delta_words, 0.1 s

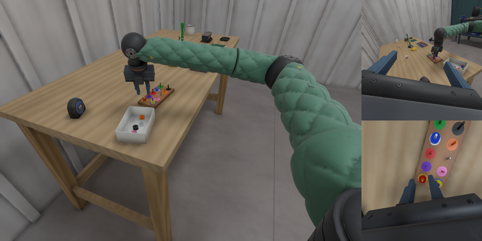R -158 395 703, -1 97 26, 100 0 5, 31. L -523 147 488, 74 7 67, 60 40 -70, 110. Camera 455, 0 62 79, 100 0 0

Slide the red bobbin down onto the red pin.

R down 17 L right 0
